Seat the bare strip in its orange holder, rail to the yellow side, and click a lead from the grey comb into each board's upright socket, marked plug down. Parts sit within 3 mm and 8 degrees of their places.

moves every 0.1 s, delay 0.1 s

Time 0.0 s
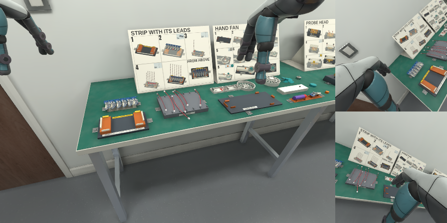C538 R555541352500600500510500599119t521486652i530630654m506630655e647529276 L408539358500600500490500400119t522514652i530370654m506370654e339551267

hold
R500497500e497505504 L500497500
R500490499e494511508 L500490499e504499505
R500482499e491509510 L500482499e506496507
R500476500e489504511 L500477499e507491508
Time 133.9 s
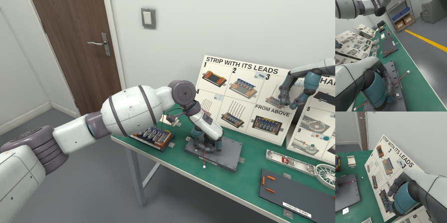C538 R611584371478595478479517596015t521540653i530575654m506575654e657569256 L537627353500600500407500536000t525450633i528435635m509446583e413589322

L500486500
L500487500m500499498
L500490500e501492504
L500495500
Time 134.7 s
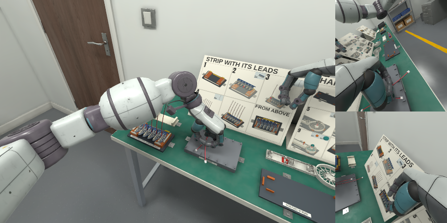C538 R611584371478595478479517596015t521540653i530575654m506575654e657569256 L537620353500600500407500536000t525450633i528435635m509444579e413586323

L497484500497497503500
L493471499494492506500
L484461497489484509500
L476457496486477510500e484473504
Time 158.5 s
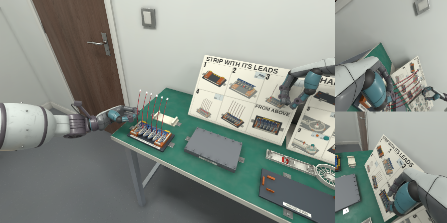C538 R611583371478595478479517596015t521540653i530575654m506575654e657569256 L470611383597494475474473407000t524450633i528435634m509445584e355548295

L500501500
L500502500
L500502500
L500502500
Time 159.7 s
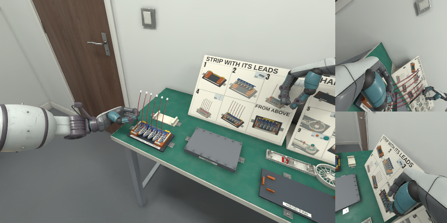C538 R611583371478595478479517596015t521540653i530575654m506575654e657569256 L470612382597494475474473407000t524452633i528432635m509446590e355548295

L500497500504500506500t500506500
L500500500508500513500
L500502500510500519500
L500504500512501522500m500500501
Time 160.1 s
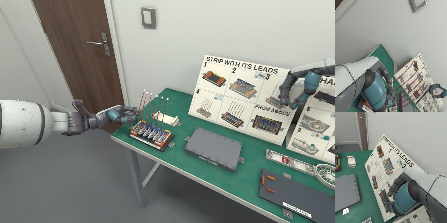C538 R611583371478595478479517596015t521540653i530575654m506575654e657569256 L470613383596513475478478405002t524458633i527425635m509445592e354543294

L500505500513501523500
L500507501513500523500
L501508500512501522500
L501509500512501522500
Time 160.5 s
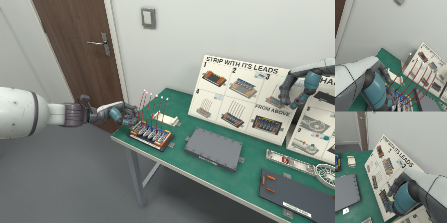C538 R611583371478595478479517596015t521540653i530575654m506575654e657569256 L469618383586547480483490402002t524458633i527425635m509445593e354533294

L501510500512501522500
L501509500509500518500
L501508500506500512500
L500507500503500506500
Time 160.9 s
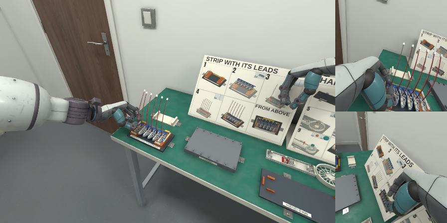C538 R611583371478595478479517596015t521540653i530575654m506575654e657569256 L468622384572568487484499401002t524458633i527425635m509445593e357526296

L500506499
hold
hold
hold
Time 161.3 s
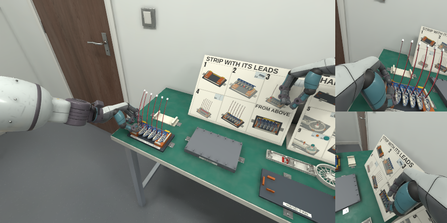C538 R611583371478595478479517596015t521540653i530575654m506575654e657569256 L468624383570571488484500401002t524458633i527425635m509445593e358525296

L499501498t500496500i500503500
L498502497t500495500i500505500
L498502498t500495500
Lt500496500i501505500
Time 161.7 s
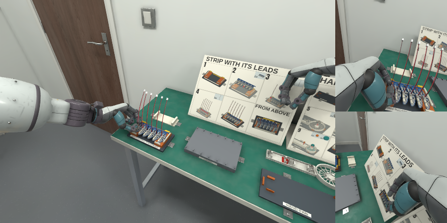C538 R611583371478595478479517596015t521540653i530575654m506575654e657569256 L468624383570571488484500401000t524454633i527429635m509445593e357525296

L500501500t500497500i501505500
L500502500t500497500i501505500
L500504500t500499500i500501500
L500505500t500499499i500501499m500500499
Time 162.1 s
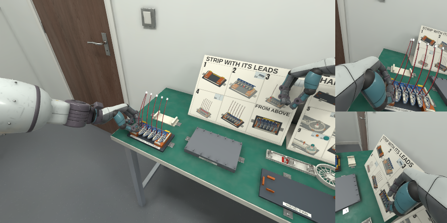C538 R611583371478595478479517596015t521540653i530575654m506575654e657569256 L468625383570571488484500401000t525451633i528434635m509445593e357526296

L501507500t500497498i500502498m500501496
L501508500t500496498i501504498
L501510500t499496499m500500496
L502511501m500500496
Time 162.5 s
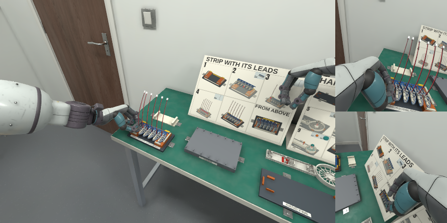C538 R611583371478595478479517596015t521540653i530575654m506575654e657569257 L468626383570571489484500401000t527451632i528433635m509446589e357528296

L502513501t498496499i500504498m500500496
L503513500m500500496
L503513500
Lm500500496
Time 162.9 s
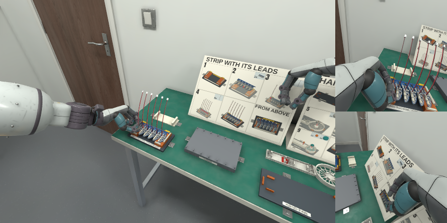C538 R611583372478595478479517596015t521540653i530575654m506575654e657569257 L468627383570571489484501401000t527451631i528433634m509446584e357529297

L502508500
L501504500m500500496
L501501500
L501499500m500499498
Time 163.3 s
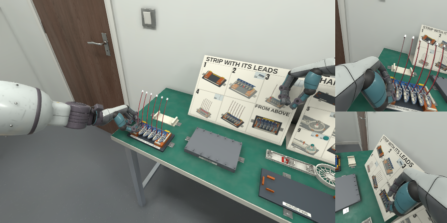C538 R611583371478595478479517596015t521540653i530575654m506575654e657569257 L468626383570571489484500401000t527451631i528434634m509446580e357528296

Lm500498499
hold
hold
L501500501t500498499i501502499
Lt500501500i500501500m500501500
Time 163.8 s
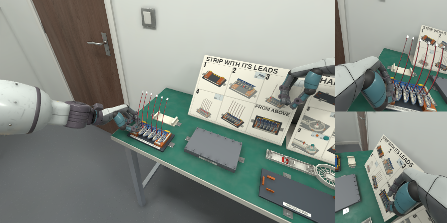C538 R611583371478595478479517596015t521540653i530575654m506575654e657569257 L468626383570571488484500401000t526451632i528434635m509444579e357527296

L501499500i500499500
L501499500t500501500
L501499500t500501500i500498500
L500499500t500502500i500498500
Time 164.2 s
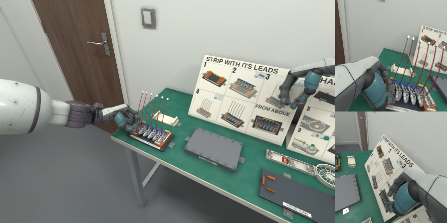C538 R611583371478595478479517596015t521540653i530575654m506575654e657569256 L468626383570571488484500401000t526452632i528433635m509445579e357526296

L497495500t500506500i499495500m500500501
L494492501t500507500i499493500m500501507
L492490502t499505501
L491490502m500500507
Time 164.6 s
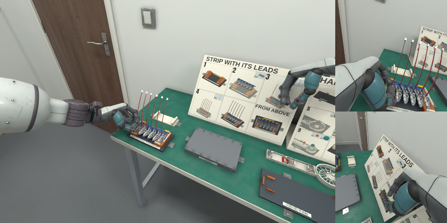C538 R611583371478595478479517596015t521540653i530575654m506575654e657569256 L466623383570571488484500401001t525458632i527427635m509446583e357524295

L493493501m499500507
Lm499500507
Li500499501
hold
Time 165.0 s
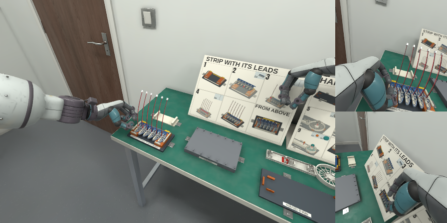C538 R611583371478595478479517596015t521540653i530575654m506575654e657569256 L464621383570571488484500401003t525459633i527425635m508446591e356521294

L499499501t499502500i499498500
L493491504t499505500i499495500
L485481508t500508501i499493500
L480472512t500506500i499494500e498479491
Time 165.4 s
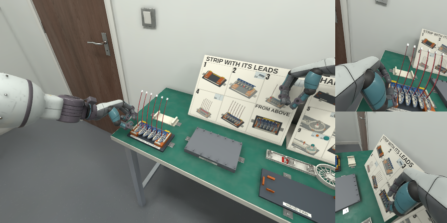C538 R611583371478595478479517596015t521540653i530575654m506575654e657568256 L462618384570571488484500401008t524462633i526421635m508446593e356518293

L477469513e494486488
L474468515e492489486
L473466516e491491485
L476469514e493493488
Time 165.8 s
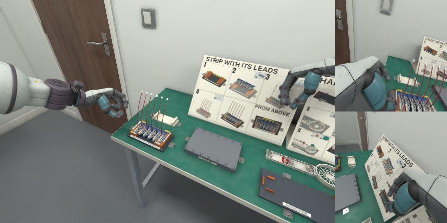C538 R611583371478595478479517596015t521540653i530575654m506575654e657569256 L452605390570571489484500401015t524467633i525416635m508446593e353513287

L480474511
L488484507
L496494503
hold
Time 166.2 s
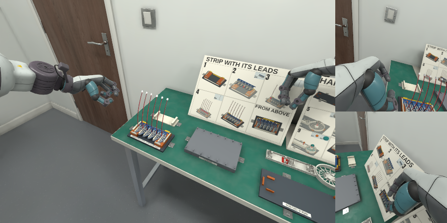C538 R611584371478595478479517596015t521540653i530575654m506575654e657569256 L445596394570571488484500401015t524467633i525416635m508446593e352511285

hold
hold
hold
hold
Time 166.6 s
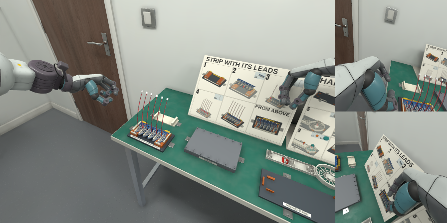C538 R611584371478595478479517596015t521540653i530575654m506575654e657569256 L445596394570571488484500401015t524467633i525416635m508446593e352511285

hold
hold
hold
hold
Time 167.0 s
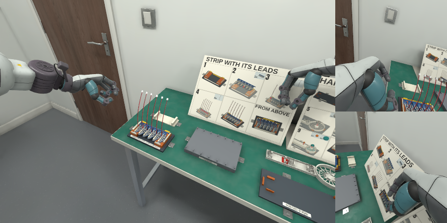C538 R611584371478595478479517596015t521540653i530575654m506575654e657569256 L445596394570571488484500401015t524467633i525416635m508446593e352511285

hold
hold
hold
hold
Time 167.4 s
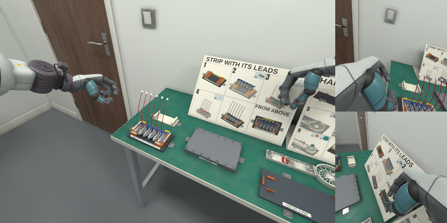C538 R611584371478595478479517596015t521540653i530575654m506575654e657569256 L445596394570571488484500401015t524467633i525416635m508446593e352511285

done
